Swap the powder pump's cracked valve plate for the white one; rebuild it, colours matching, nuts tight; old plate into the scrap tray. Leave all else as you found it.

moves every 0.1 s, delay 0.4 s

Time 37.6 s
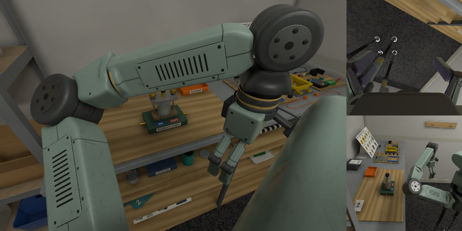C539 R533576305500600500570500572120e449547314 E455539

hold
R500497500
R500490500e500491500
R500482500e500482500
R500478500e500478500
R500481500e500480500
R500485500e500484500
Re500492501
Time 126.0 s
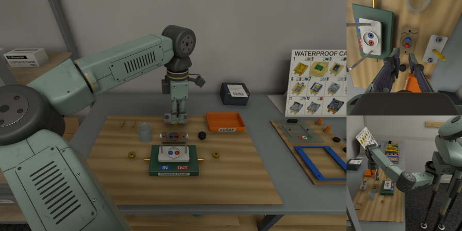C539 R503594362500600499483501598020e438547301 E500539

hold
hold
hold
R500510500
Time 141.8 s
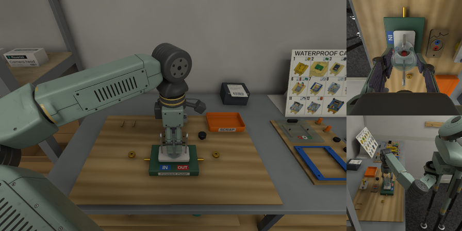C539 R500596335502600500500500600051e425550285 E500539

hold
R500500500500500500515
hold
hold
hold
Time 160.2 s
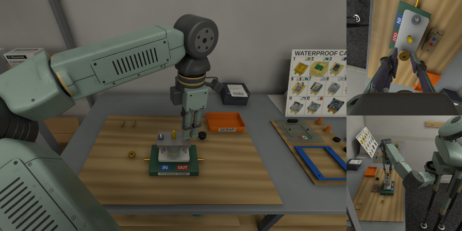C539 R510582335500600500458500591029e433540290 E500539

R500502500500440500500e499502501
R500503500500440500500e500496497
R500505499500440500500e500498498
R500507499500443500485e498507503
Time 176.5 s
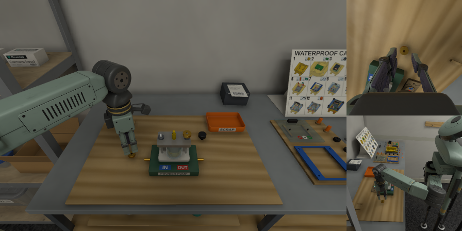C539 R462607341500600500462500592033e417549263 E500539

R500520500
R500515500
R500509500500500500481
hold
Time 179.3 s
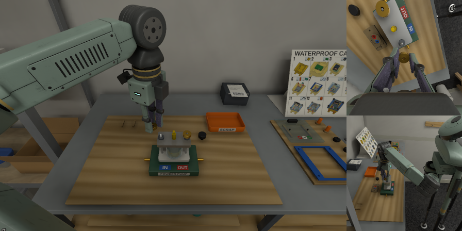C539 R486578336499600500463500407022e425539273 E500539

hold
hold
R500504500
R500509500
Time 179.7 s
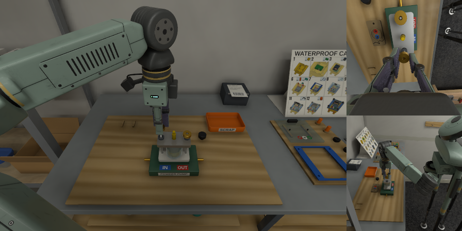C539 R490579335500600499491500400022e426538275 E500539

R499509500
R499507500
R500508500
R500509500
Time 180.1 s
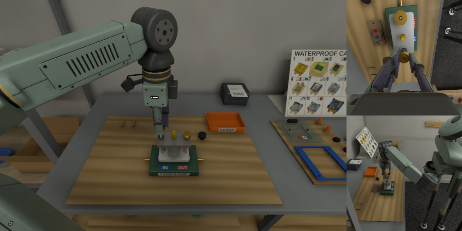C539 R490580335500600500492500400022e426538275 E500539

R500505500
hold
hold
R500501500500525500500
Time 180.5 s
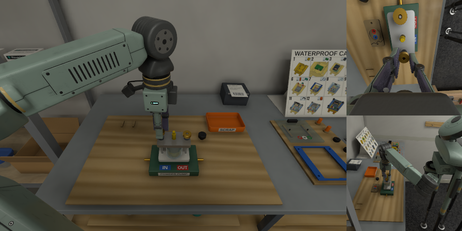C539 R490584335500600500492500400022e425540275 E500539

R500501500500549500500e494528517
R500501500500558500500
R500501500500561500500e497518511
R500501500500561500500e499505503
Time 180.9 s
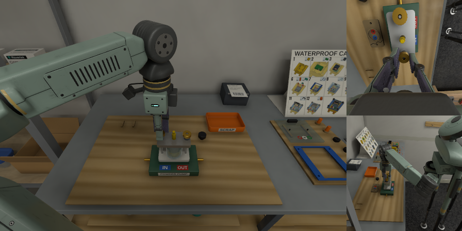C539 R490585335500600500487500401022e425540275 E500539

R500501500500560500500e500502501
R500501500500560500500e500500500
R500501500500560500500e500499499
R500501500500560500500e500497498
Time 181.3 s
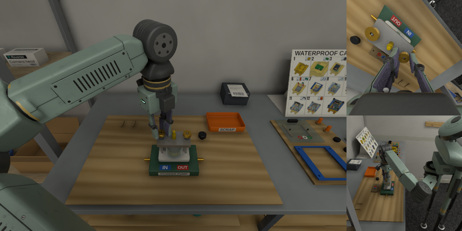C539 R490585335500600500416500445022e423550281 E500539

R500501500500559500500e500500500
R500500500500560500500e500503502
R500500500500559500500e500501500
R500500499500560500500e500501500
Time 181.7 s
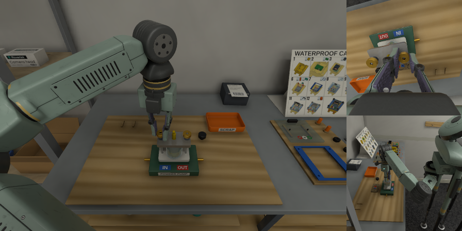C539 R490585335500600500405500530022e423550281 E500539

R500500499500559500500e500503502
R500501499500559500500e501500501
R500501499500561500500e501495497
R500500499500559500500e500497498
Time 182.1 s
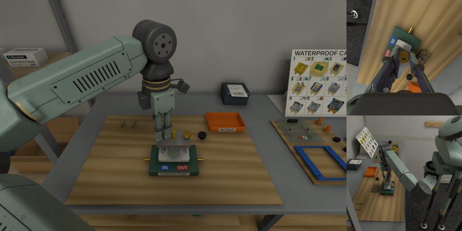C539 R490585335500600500464500593022e423550281 E500539

R500500499500560500500e500503502
R500500499500559500500e500501501
R500500499500560500500e500499499
R500500500500560500500e500501501
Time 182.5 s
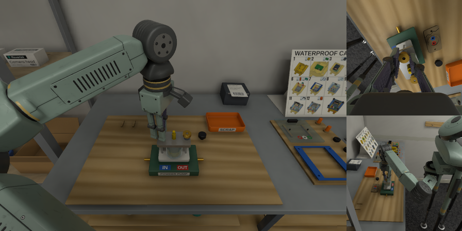C539 R490585335500600500549500587022e423550281 E500539

R499500500500560500500e500503502
R499500500500559500500e499511507
R500500500500556500510e499507504
R500500500500535500508e500499499
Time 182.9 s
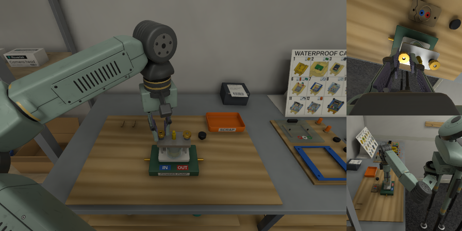C539 R490585335500600500599500517022e423550281 E500539

R500499500500508500500
R500497500500477500500
R500495500500453500500e504473484
R500494500500442500500e507465479
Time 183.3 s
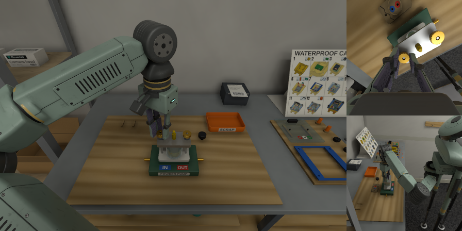C539 R490585335500600500580500439024e423553283 E500539

R500494500500440500500e505478487
R500497500500440500500e501495497
R500499501501440500500e500499498
R500500500500441500500e500499498
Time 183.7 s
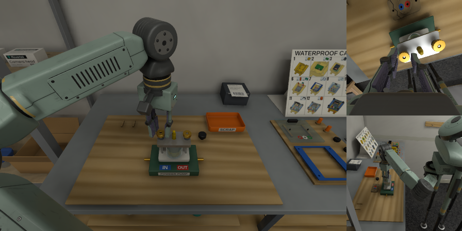C539 R490583335500600500597500477030e424546279 E500539

R500500500500441500500e500499499
R500500500500439500500e499501500
R500500500500440500500e499502501
R500500500500440500500e500498498
